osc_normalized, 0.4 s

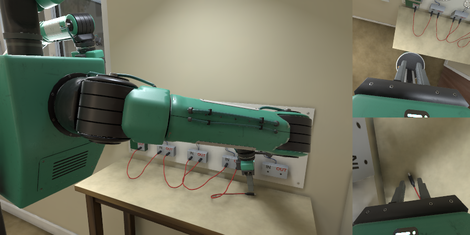R 656 -401 45, 4 -19 -98, -97 -24 1, 32. L 337 132 464, 20 4 -98, 15 -99 -1, 26. Camera -210 -586 532, 82 52 -23, 54 -84 0

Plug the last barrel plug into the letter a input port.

[-0.001, 0.010, -0.167, 0.000, 0.000, 0.000, 0.42, 0.000, 0.000, 0.000, 0.000, 0.000, 0.000, 0.53]
